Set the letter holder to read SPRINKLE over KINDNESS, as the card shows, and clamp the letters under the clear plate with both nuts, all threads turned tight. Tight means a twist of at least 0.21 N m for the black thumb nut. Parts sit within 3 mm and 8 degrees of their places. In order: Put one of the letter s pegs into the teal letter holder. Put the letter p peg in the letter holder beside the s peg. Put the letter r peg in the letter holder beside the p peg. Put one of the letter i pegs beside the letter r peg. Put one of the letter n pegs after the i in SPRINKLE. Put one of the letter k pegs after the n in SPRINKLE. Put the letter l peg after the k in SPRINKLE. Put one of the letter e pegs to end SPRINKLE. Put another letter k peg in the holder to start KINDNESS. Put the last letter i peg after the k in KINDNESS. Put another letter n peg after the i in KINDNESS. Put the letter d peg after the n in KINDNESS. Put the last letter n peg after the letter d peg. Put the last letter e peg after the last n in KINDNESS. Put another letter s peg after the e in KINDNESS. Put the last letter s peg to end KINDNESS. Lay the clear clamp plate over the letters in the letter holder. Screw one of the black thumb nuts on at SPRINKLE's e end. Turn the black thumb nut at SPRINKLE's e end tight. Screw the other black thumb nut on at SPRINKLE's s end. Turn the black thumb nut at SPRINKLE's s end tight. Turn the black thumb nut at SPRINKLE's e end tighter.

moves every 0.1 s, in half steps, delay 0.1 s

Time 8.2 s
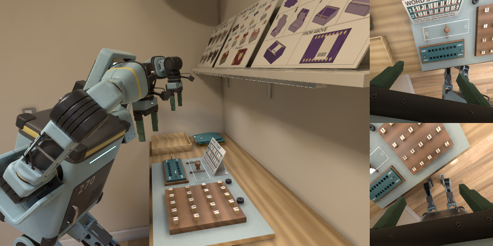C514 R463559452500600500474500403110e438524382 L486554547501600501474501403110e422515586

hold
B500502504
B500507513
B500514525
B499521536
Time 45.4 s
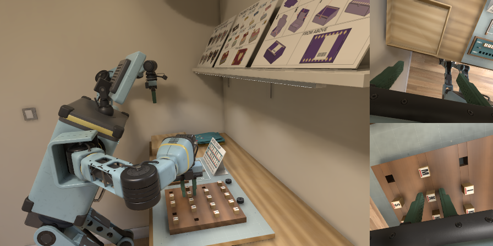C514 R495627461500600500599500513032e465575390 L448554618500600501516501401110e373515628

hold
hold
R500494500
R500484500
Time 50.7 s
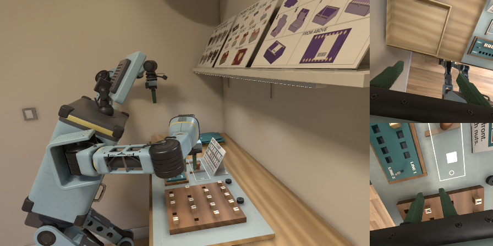C514 R499614486500600500599500513032e478568410 L448554618500600501516501401110e373515628

R543502399
R543506399
R540514401
R539520409
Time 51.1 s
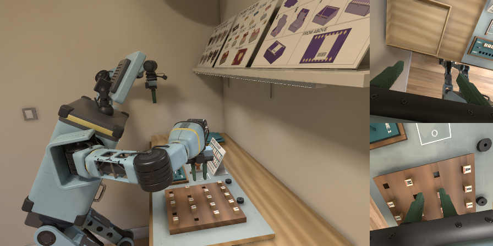C514 R509615463499600500599501513032e470570396 L448554618500600501516501401110e373514628

R527526435
R514530466
R506520489
hold
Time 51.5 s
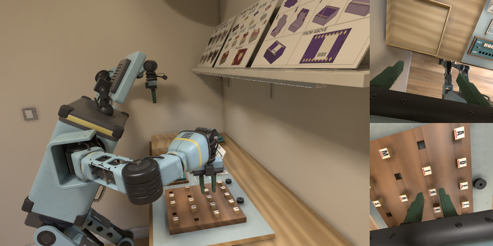C514 R513621451499600500599501513032e466573392 L448554618500600501516501401110e373514628

R500500500
hold
R500502500
R500514500
R498526500500498498500e498502498
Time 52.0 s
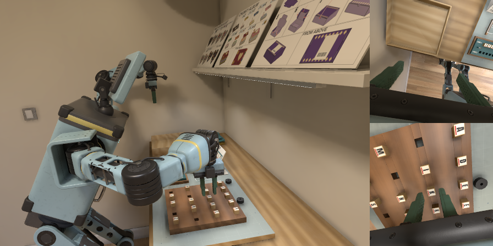C514 R514622451499600500599501513032e466574392 L448554618500600501516501401110e373514628

R498526500
R500518500500500500500
R500510500
hold
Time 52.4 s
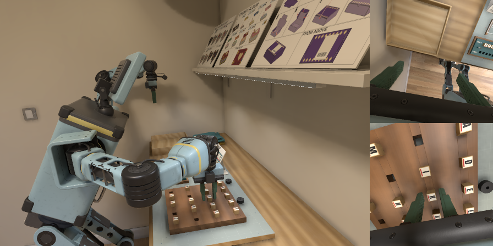C514 R513627451500600500599500514032e466574391 L448554618500600501516501401110e373515628

hold
R500500500500500500468
hold
hold
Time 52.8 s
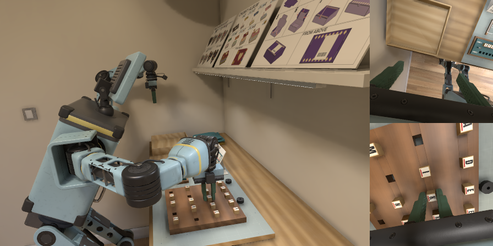C514 R513627451500600500599500514016e466574391 L448554618500600501516501401110e373515628

hold
R500498500
R500490500
R500476500
R500458500
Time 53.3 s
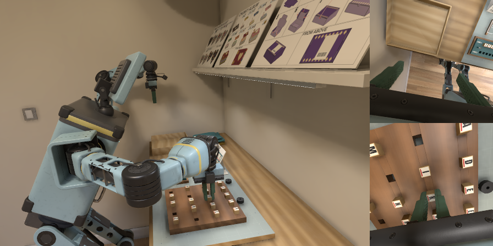C514 R513625451500600500599500514016e466573391 L448554618500600501516501401110e373515628

R499446504
R493442519
R484448538
R474462563
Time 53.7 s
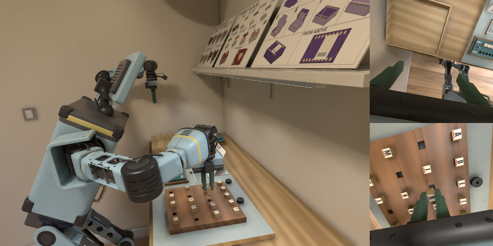C514 R512614454500600500599500514016e468569394 L448554618500600501516501401110e373515628

R464478583e530482541
R461490591e534482552
R459496593500498500500e534490554
R459502591e535492562
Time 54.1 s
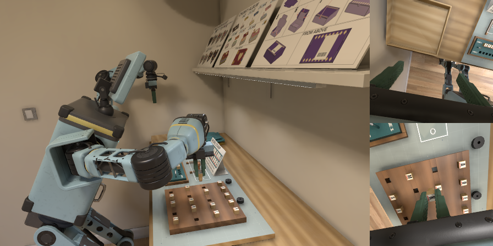C514 R505609472500600500599500514016e475566405 L448554618500600501516501401110e373514628

R461500591
R461498593
R459500593
R461502591
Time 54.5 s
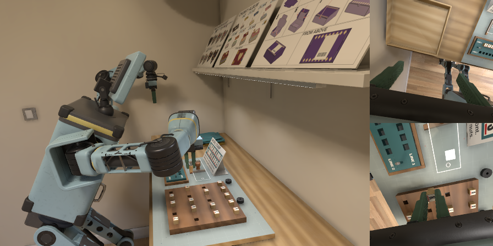C514 R496609492500600500599500514016e482565420 L448554618500600501516501401110e373514628

R461500591502498500500e520488580
R461502591
R461506589
R468518574
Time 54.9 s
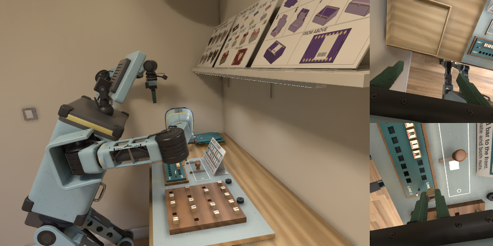C514 R487610513500600500599500515016e486563439 L448554618500600501516501401110e373514628

R477530553500500500500
R488546526
R497552508
R500534500e501510494
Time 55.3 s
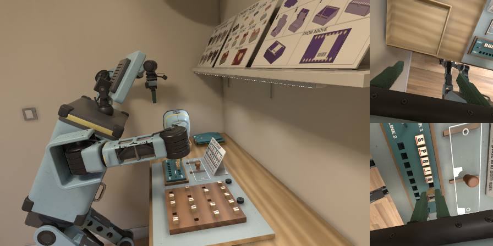C514 R483618522500600500599500515016e486568446 L448554618500600501516501401110e373514628

Re500498498
hold
hold
hold
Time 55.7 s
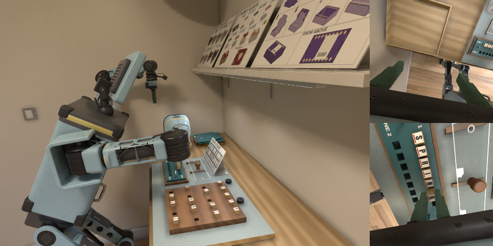C514 R483620522500600500599500515016e486568446 L448554618500600501516501401110e373515628

hold
R500504498500502500500
R500510498
R500514498500502500500
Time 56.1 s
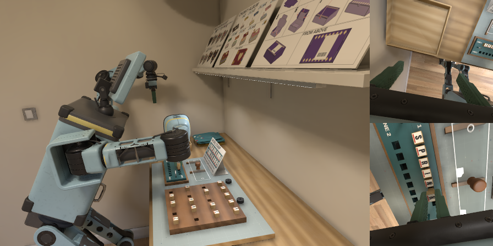C514 R483621522500600500599500514016e487569446 L448554618500600501516501401110e373514628

R500516500
R500522500
R498526500500500500516
R498518500
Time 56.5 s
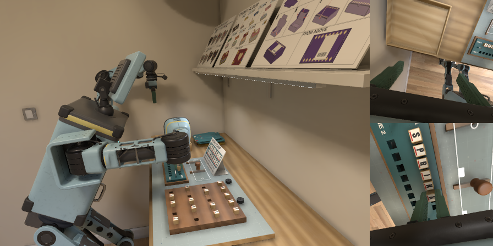C514 R483626522500600500599500514021e487571446 L448554618500600501516501401110e373514628

R500506498
hold
R500498500
R500488500
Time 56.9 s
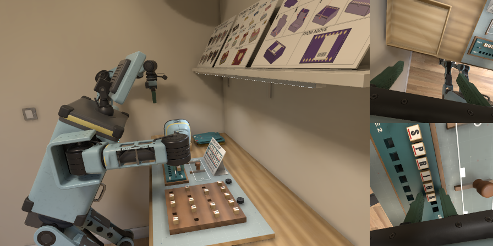C514 R483627522500600500599500514032e487572445 L448554618500600501516501401110e373514628

R500474500
R500460500
R503452496
R510458477
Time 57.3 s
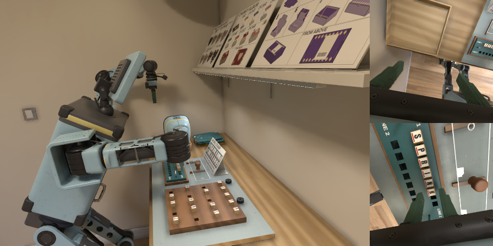C514 R483618522500600500599500514032e486568445 L448554618500600501516501401110e373514628

R518472452e496482451
R526484425e492488426
R533492408
R534498402
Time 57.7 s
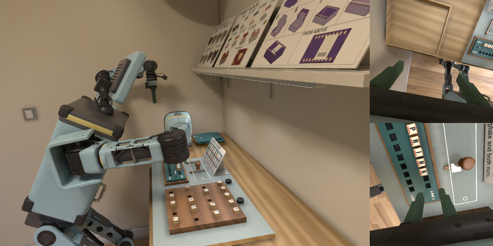C514 R489614507500600500599500514032e485566430 L448554618500600501516501401110e373514628

R536502401
R536500401
R536500401e465502415
R536500401e462498423
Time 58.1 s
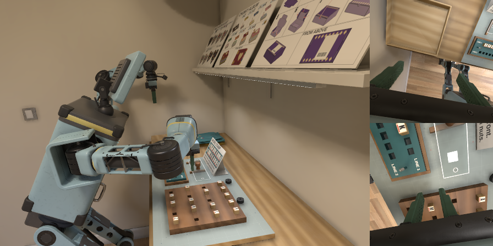C514 R496614484500600501599500514032e478568410 L448554618500600501516501401110e373514629

R536500402
R536500401
R536500401
R536500402
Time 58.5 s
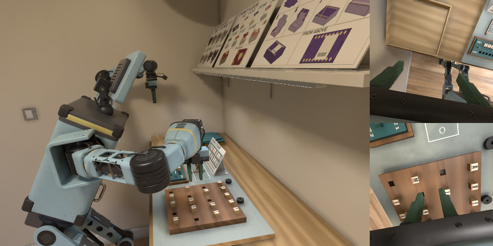C514 R504614462500600500599500514032e469569395 L448554618500600501516501401110e373514629

R536502402
R536502401e462500459
R536506401498502500500e463500464
R534512404e467506468
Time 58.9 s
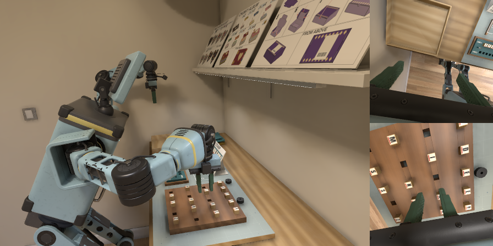C514 R511615443500600500599500514032e462570387 L448554618500600501516501401110e373514628

R530522412e472508475
R522528441
R511528469
R504520488
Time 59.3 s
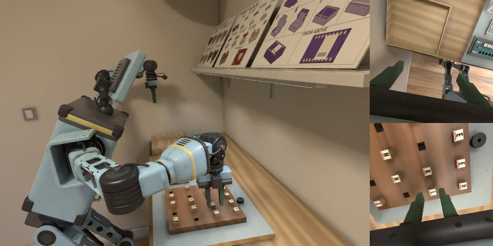C514 R517620427500600500599500513032e455572381 L448554618500600501516501401110e373514629

hold
hold
R500514502
R502528502
